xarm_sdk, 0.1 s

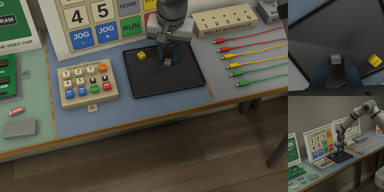R 626 37 39, 0 0 -100, 51 86 0, 29. Camera 89 281 685, 55 -17 -82, -33 -94 -2
arm.set_servo_cartesian([626.1, 37.0, 38.8, -180.0, 0.1, 149.1])
arm.set_gripper_position(221)

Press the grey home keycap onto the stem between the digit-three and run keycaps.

arm.set_servo_cartesian([626.3, 37.0, 26.5, -179.8, -0.2, 149.4])
